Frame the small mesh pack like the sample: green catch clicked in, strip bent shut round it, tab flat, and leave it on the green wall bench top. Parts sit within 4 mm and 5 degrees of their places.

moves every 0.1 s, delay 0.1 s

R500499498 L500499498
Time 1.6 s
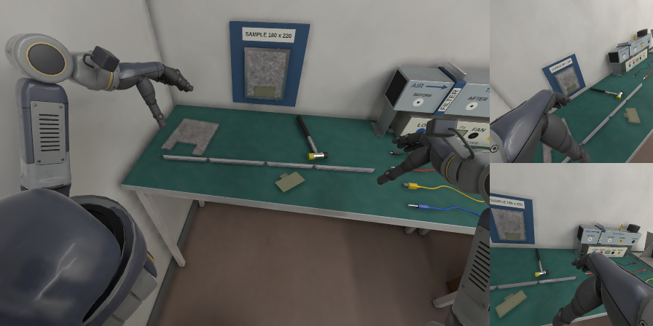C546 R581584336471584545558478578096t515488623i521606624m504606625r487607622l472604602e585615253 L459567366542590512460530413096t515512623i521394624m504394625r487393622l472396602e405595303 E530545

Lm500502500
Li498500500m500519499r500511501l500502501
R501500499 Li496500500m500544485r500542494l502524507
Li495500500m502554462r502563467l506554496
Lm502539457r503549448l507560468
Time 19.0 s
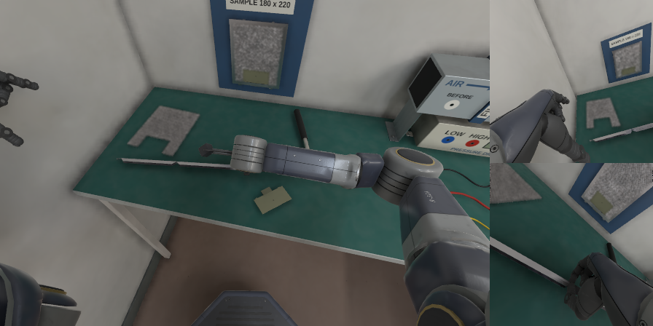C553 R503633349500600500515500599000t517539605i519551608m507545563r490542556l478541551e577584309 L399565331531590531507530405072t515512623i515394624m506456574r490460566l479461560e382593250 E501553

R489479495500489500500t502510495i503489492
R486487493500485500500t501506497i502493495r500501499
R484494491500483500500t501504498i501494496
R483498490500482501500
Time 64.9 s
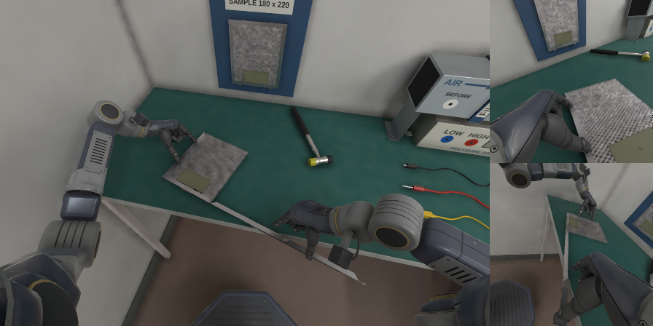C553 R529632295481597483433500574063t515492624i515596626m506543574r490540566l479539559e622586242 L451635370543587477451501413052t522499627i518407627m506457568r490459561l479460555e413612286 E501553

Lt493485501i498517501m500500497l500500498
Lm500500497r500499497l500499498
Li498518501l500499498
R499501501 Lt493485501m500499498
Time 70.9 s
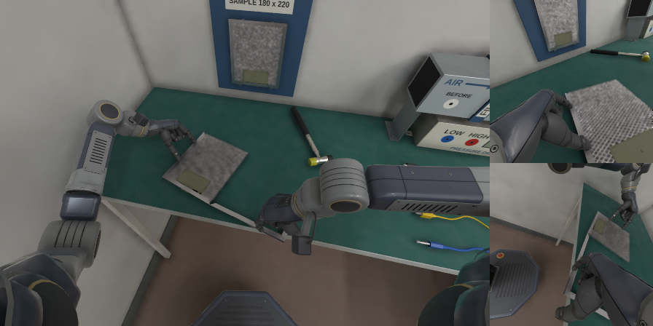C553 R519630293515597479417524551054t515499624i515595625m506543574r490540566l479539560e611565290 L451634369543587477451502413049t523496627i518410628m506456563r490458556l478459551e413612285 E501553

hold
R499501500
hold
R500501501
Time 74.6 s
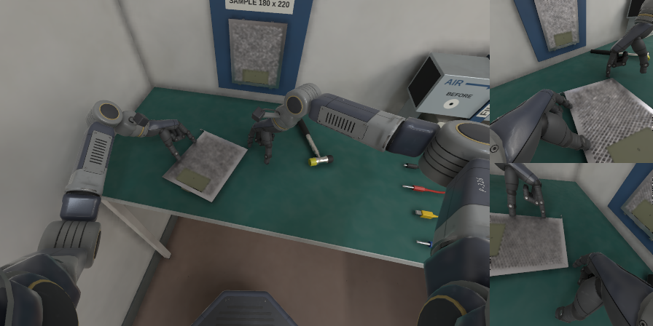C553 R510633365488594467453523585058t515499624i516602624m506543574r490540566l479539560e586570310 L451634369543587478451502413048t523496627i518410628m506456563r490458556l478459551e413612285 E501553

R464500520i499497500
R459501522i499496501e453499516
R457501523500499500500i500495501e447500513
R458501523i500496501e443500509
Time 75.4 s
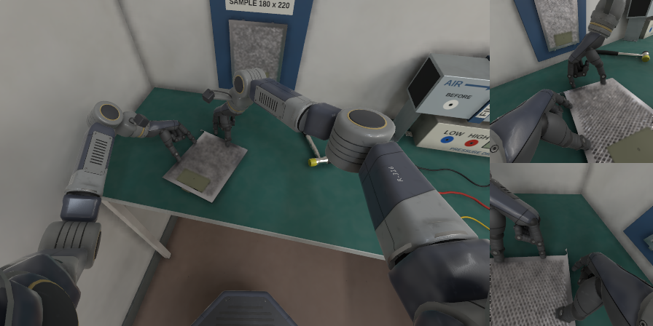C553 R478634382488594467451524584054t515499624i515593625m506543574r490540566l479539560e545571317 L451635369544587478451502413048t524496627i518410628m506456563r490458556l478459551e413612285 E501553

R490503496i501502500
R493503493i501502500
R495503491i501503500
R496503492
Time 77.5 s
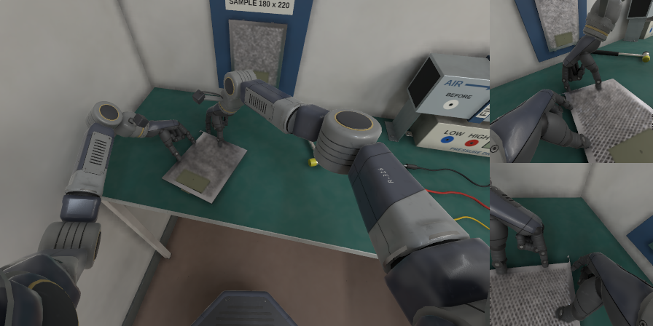C553 R474634382486594468454522586052t515499624i519590626m506543574r490540566l479539560e545571317 L451635369544587478452503413044t524493627i518413628m506456563r490458556l478459551e413612285 E501553

R490502501498514507500i503498500e506501500 L499518497
R488502501499514508500i502502500 L499519498
R485502503499510506500i501503500 L499520498498499502500
R485502504499505503500i500503500 L499520498
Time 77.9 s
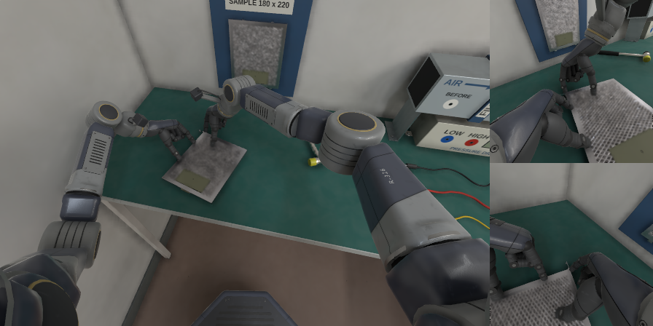C553 R470634384470591472470519594052t515499624i520589627m506543574r490540566l479539560e546572318 L450635370544587479452503412044t525494627i519414629m506456563r490458556l478459551e413612285 E501553

R487502502i499503499
R491502499i499502499
R494503496i499502499 L499520497
R494503493i499502500
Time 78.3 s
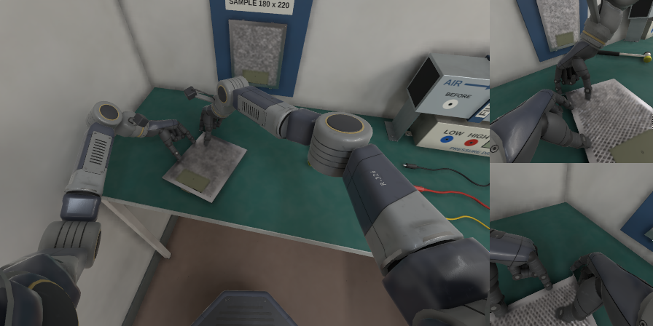C553 R465634385468591473473519594054t515499624i517594625m506543574r490540566l479539560e541572317 L450635370544587479452503412044t525494627i519414629m506456563r490458556l478459551e413612286 E501553

R494503492499498499500i498501500
R495504491499497499500
R496504490499496499500i500497501
R497504489499494498500i502495502
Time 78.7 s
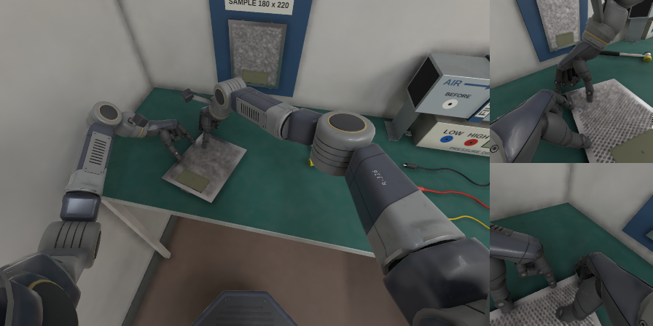C553 R464634382470591473471518594058t515499624i513601624m506543574r490540566l479539560e543572317 L450635370544587479452503412044t525494627i519414629m506456563r490458556l478459551e413612286 E501553

R498503489498493497500i503491502
R500503490498492497500i504488503
Ri504486503
Ri504484503
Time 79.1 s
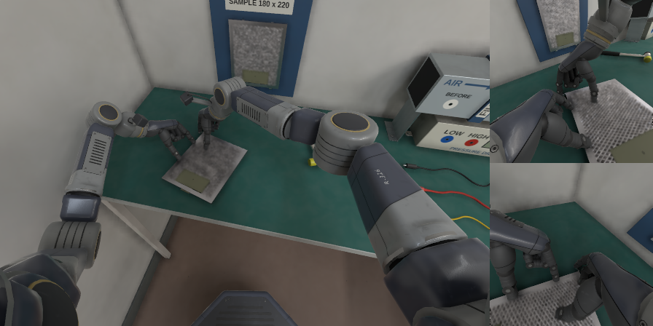C553 R465634380475592471465519592059t515499624i513603623m506543574r490540566l479539560e544572317 L450635370544587479452503412044t526494627i520414629m506456563r490458556l478459551e413612285 E501553

Ri504483503
Ri504482503
Ri503482503
Ri503482502
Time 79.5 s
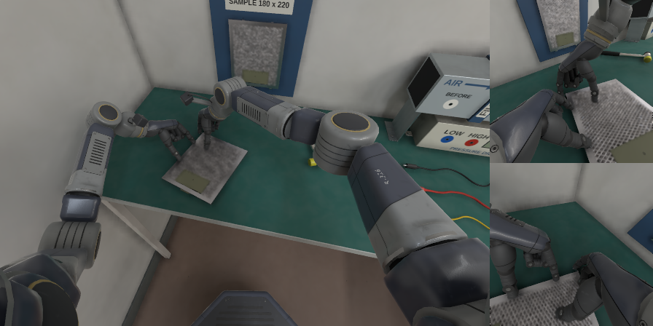C553 R465634380475592471465519592056t515499624i515598625m506543574r490540566l479539560e544572317 L450635370544587479452503412044t526494627i520414629m506456563r490458556l478459551e413612285 E501553

hold
Ri502484502
hold
Ri501486501
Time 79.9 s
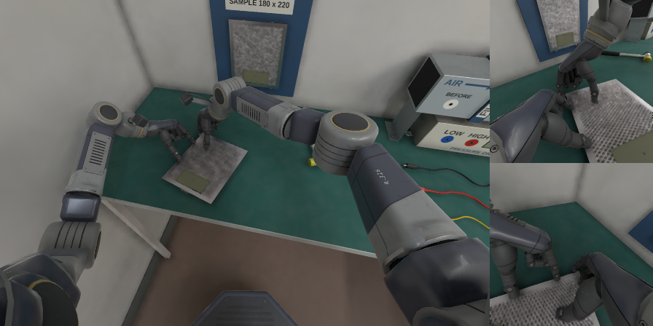C553 R465634380475592471464519591054t515499624i517593626m506543574r490540566l479539560e544572317 L451635370544587479452503412044t526494627i520414629m506456563r490458556l478459551e413612285 E501553

hold
Ri500488501
Ri499489501
R502503498499499499500i499492500
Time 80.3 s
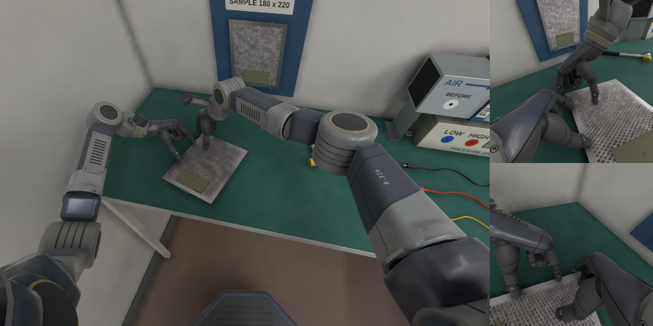C553 R464634379475592470463520591049t515499624i517584627m506543574r490540566l479539560e544572317 L451635370544587479452503412044t526494627i520414629m506456563r490458556l478459551e413612285 E501553

R504503502500496497500i498499500
R506502503500493495500i498501500
R508502501500495496500i497503500
R510503500i497504499
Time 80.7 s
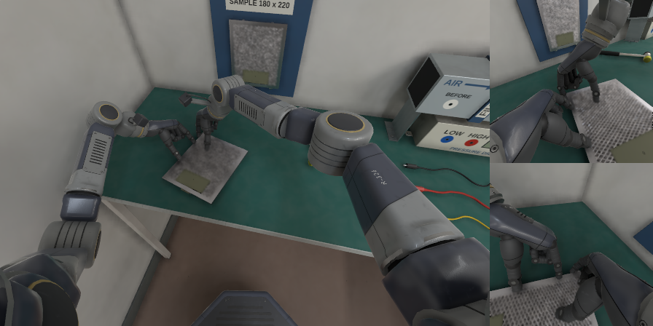C553 R465634379481593469458520588050t515499624i517585627m506543574r490540566l479539560e542571317 L451635370544587478452503412044t526493627i520413629m506456563r490458556l478459551e413612286 E501553

R512503499i496504499
R513504500i496503499
R511504501i496501499
Ri495500499
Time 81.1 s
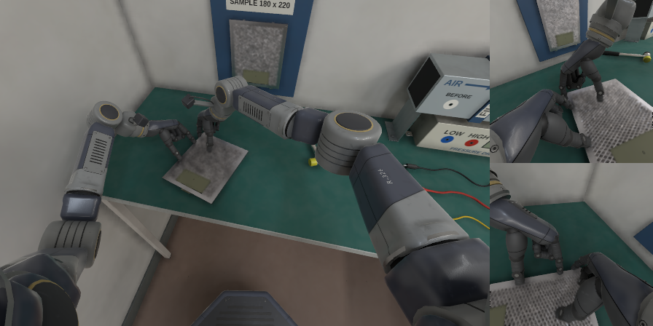C553 R467634377481593469456520587055t515499624i518595626m506543574r490540566l479539560e546572318 L451635370544587478452502412044t526493627i520413629m506456563r490458556l478459551e413612286 E501553

hold
R508503505499502498500i494497500
hold
hold
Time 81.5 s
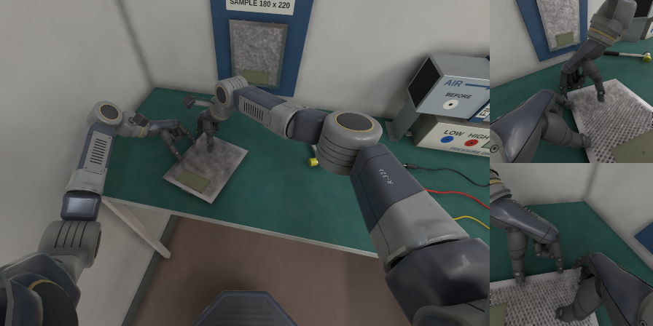C553 R467634377481593469456520587055t515499624i518596625m506543574r490540566l479539560e546572318 L451635370544587478452502412044t526493627i520413629m506456563r490458556l478459551e413612286 E501553

R503503503i493496500e499495500
R497502502
R494502504i493496500
R492501506
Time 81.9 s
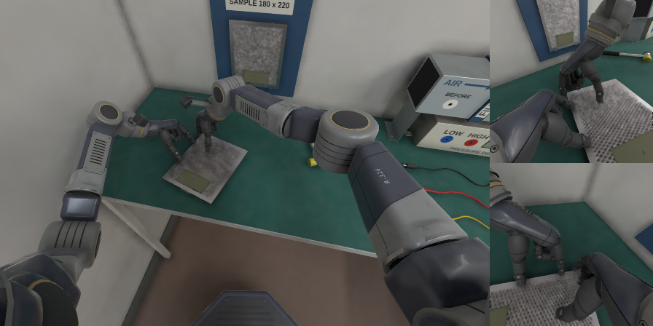C553 R465634378482593469457521588053t515499624i513591626m506543574r490540566l479539560e542571318 L450635370544587478452503412044t526493627i520413629m506456563r490458556l478459551e413612286 E501553

R491501508
R492501509i497503499
R495501506i498503499
Ri498504499
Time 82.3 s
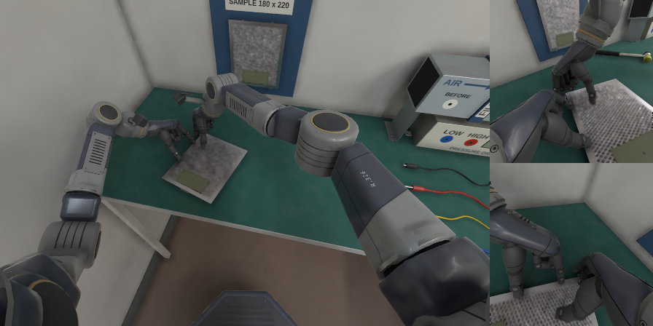C553 R462634380482593469457521588053t515499624i512591626m506543574r490540566l479539560e535570316 L450635370544587479452503412044t526494627i520414629m506456563r490458556l478459551e413612286 E501553

Ri499504499
hold
Ri500502499
hold
Ri501501500
R500502501i502500501
Ri502500501
Ri503500500
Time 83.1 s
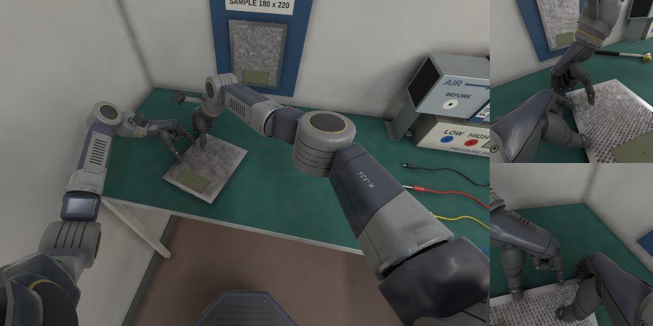C553 R461634381482593469458521588054t515499624i513594625m506543574r490540566l479539560e533570316 L450635370544587479452503412044t526494627i520414629m506456563r490458556l478459551e413612286 E501553

Ri503501500
hold
R502501503
R506502507499501501500
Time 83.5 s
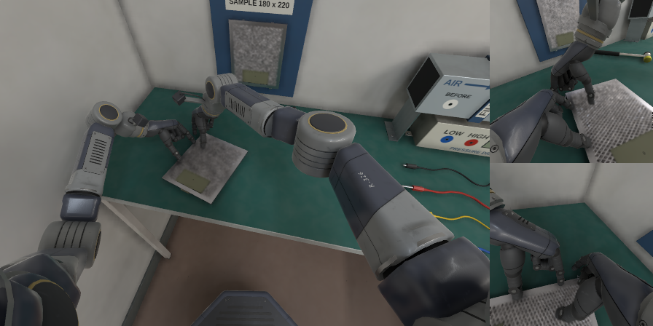C553 R462634381482593469458521588055t515499624i516595625m506543574r490540566l479539560e533571316 L450635370544587479452503412044t526494627i520414629m506456563r490458556l478459551e413612286 E501553

R509502508499502501500
R510503503499504501500
R508504497499504501500
R507504494i499499500
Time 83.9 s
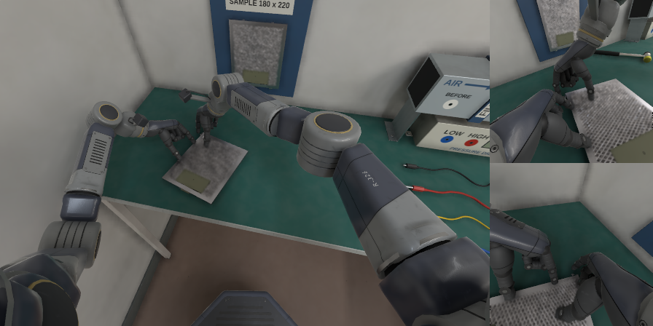C553 R465634382478593469461521590056t515499624i517596625m506543574r490540566l479539560e539571317 L451635370544587478452503412044t526494627i520414629m506456563r490458556l478459551e413612286 E501553

R506504493i498498501
R505504493499499499500i498496501
R505504494499498499500
R506504495499498498500i498493501
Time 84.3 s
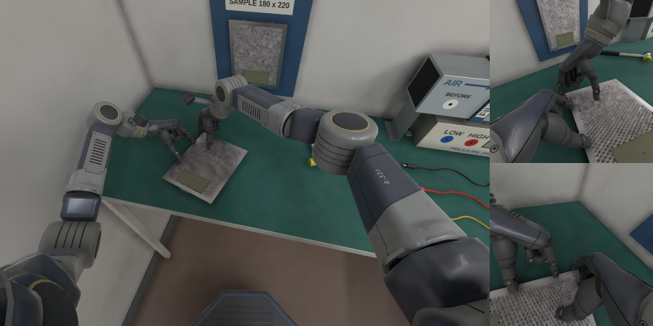C553 R467634379478593470460520590057t515499624i516600625m506543574r490540566l479539560e545571318 L451635370544587478452503412044t526494627i520414629m506456563r490458556l478459551e413612286 E501553

R507504496499498498500i498491501
R508503497499497498500i498489501
R507503498i497486502
Ri497482503
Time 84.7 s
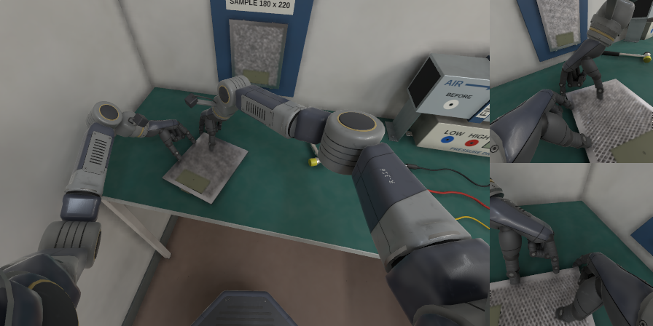C553 R469634378481593469457520588059t515499624i517604623m506543574r490540566l479539560e547572317 L451635370545587478452503412044t526494627i520414629m506456563r490458556l478459551e413612285 E501553

R505503499i497480503
Ri497478503
Ri497477503
Ri497475502
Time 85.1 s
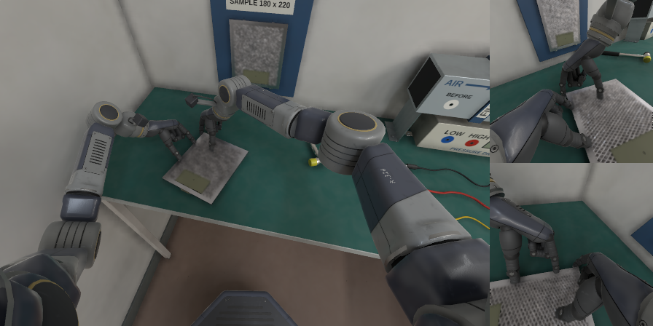C553 R469634378481593469457520588058t515500624i516602624m506543574r490540566l479539560e547572317 L451635370545587478452503412044t526494627i520414629m506456563r490458556l478459551e414612285 E501553

Ri497475502
Ri497475502
Ri497475501
Ri498475501
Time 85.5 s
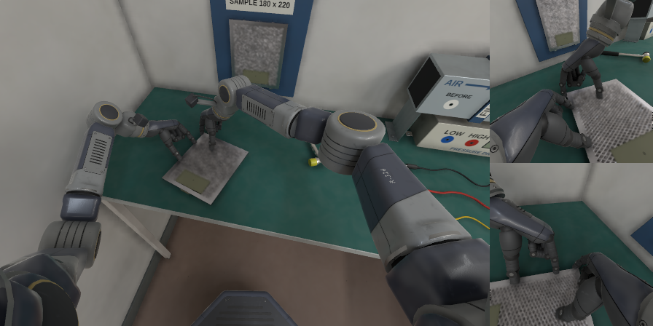C553 R469634378480593469456520588056t515499624i515598625m506543574r490540566l479539560e547572317 L451635370544587478452502412044t526494627i521414629m506456563r490458556l478459551e413612285 E501553

R502503502i498474501
R498502506
R497500508i499476500
R500499510i500480500
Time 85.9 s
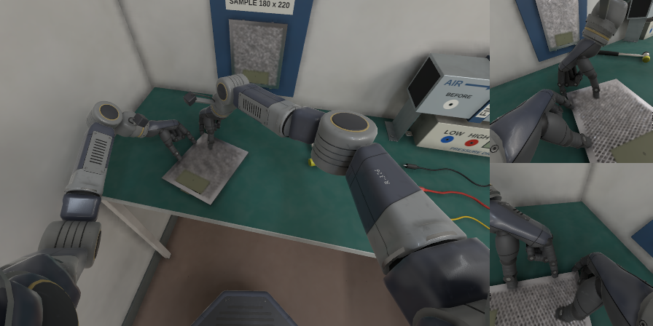C553 R467634381481593469457520588051t515499624i514587626m506543574r490540566l479539560e541571317 L451635370544587478452502413044t526494627i521414629m506456563r490458556l478459551e413612285 E501553

R503497512i500485500
R507496512i500490500
R506498508i499498500
R503500504i499503500
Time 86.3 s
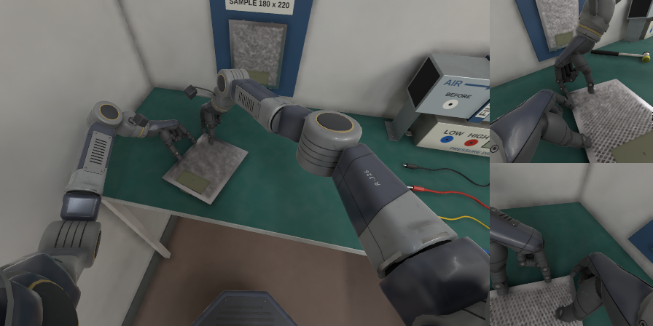C553 R469633385481593468457521588045t515499624i514576626m506543574r490540566l479539560e535571316 L451635370544587478452502412044t526494627i521414629m506456563r490458556l478459551e413612286 E501553

R499501501500500499500i500512500
R500501501i500515499
R500500501i501512499 L499519498t492489500i497512499m500499500r499499500
R502491499500502503500t500492500i501515499 L501510498t491494500i496508499m500500501r499500501l500500501
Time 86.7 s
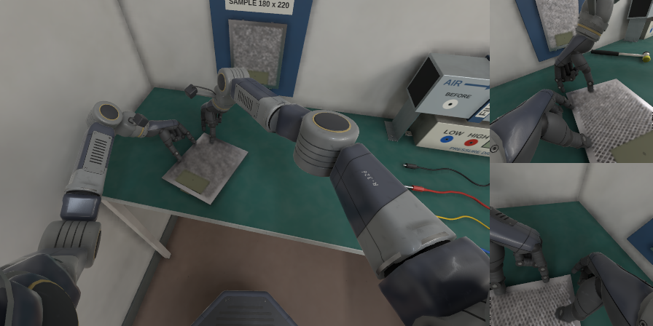C553 R469632385482593469457521588053t515499624i514591626m506543574r490540566l479539560e535570316 L451635370544587478452502412045t526494627i521414629m506455563r490458556l478459551e413612286 E501553

R506479496501504506500t500488499i501514498e541492509 L504498497t491505499i496496499m500501506r500502503l501502503
R511471494503506509500 L503487494499496499500t491517497i496484497m500501509r500501505l501503505
R514467489503508512500 L500477489500492495500t493520496i496480496m500499507r500501504l501502506
R514464485503508514500 L499468484500490492500m500500505r500500503
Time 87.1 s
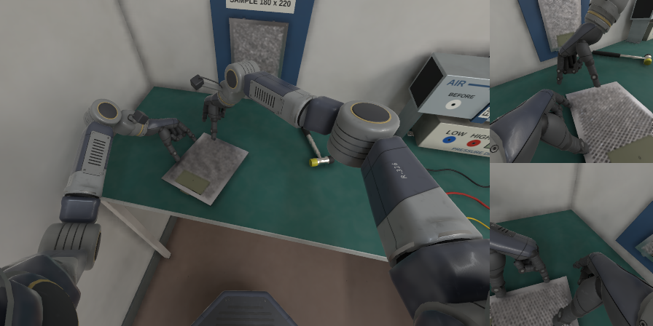C553 R473621382467591474464513592070t515488623i515602625m506543574r490540566l479539560e557566316 L452629366548585479457502410065t516507625i517399625m506456571r490459561l479461556e413613281 E501553

R513466485503508513500e544492495 L499464482500489490500t499505498r500500502l500499503
R510474489503506511500 L499465484500488490500i500498499m500501502r500500502l500500502
R507483492502504508500 L499468486500488491500m500500501r500500502
R503490495500503505500 L499474489500491492500r500500502
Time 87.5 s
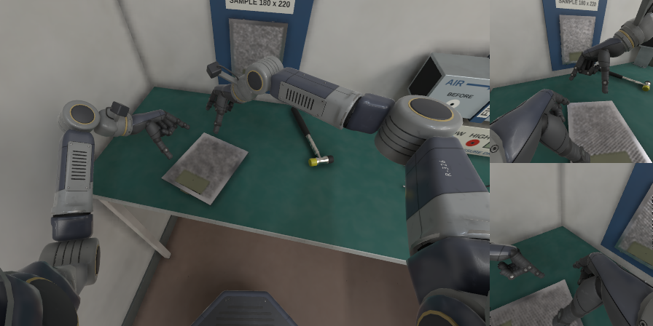C553 R476609378451585482472503596070t515488623i515602625m506543574r490540566l479539560e573564315 L451614361562577490475507403070t515512623i515398625m506457574r490459564l478461560e414618275 E501553

R501496498 L499481491500494494500r500500502e499502493
L499489494499497496500
hold
L501500499500500500500
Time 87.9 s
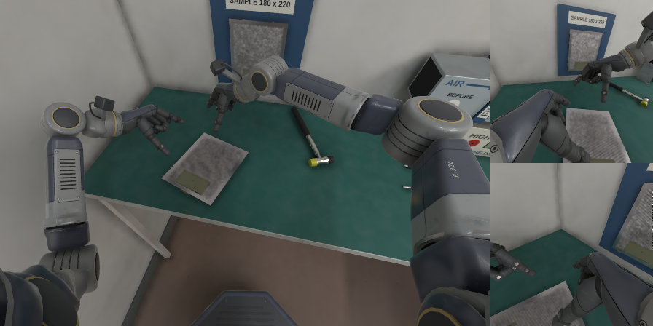C553 R476608378449584483473503596070t515488623i515602625m506543574r490540566l479539560e574564315 L451608358568573493482508402070t515512623i515399625m506456574r490459566l478461560e414618273 E501553

hold
hold
hold
R501499498
R502498497 L501500498
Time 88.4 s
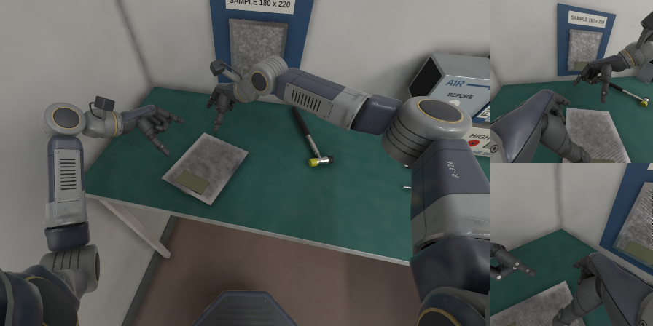C553 R476608378449584482473504596070t515488623i515602625m506543574r490540566l479539560e574564315 L451608358568573493482508402070t515512623i515399625m506456574r490459566l478461560e414619273 E501553

hold
hold
hold
hold
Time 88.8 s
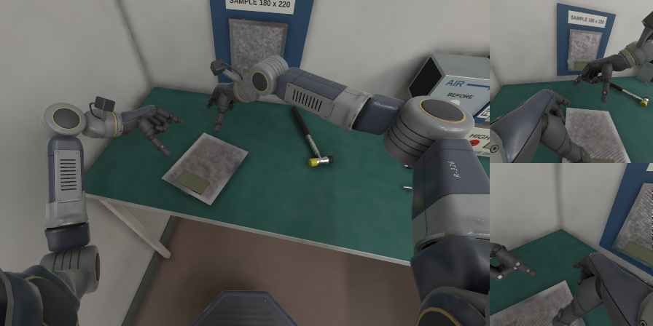C553 R477608377449584482473503596070t515488623i515602625m506543574r490540566l479539560e574564314 L451609358568573493482508402070t515512623i515399625m506456574r490459566l478461560e414619273 E501553

hold
hold
hold
hold
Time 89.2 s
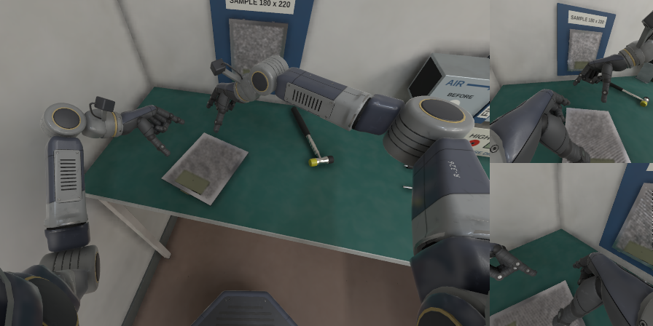C553 R477608377449584482473503596070t515488623i515602625m506543574r490540566l479539560e574564314 L451609358568573493481508402070t515512623i515399625m506456574r490459566l478461560e414619273 E501553

hold
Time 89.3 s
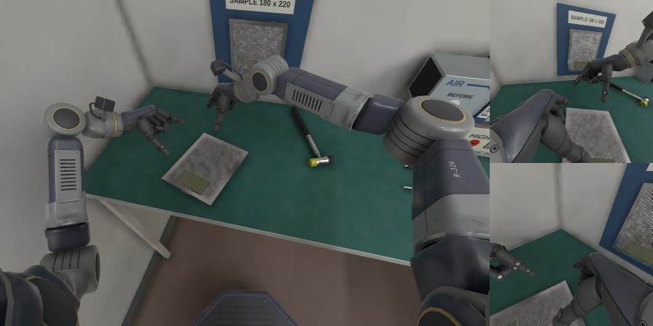C553 R477608377449584482473503596070t515488623i515602625m506543574r490540566l479539560e574564314 L451609358568573493481508402070t515512623i515399625m506456574r490459566l478461560e414619273 E501553

hold
hold
hold
hold
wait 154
done
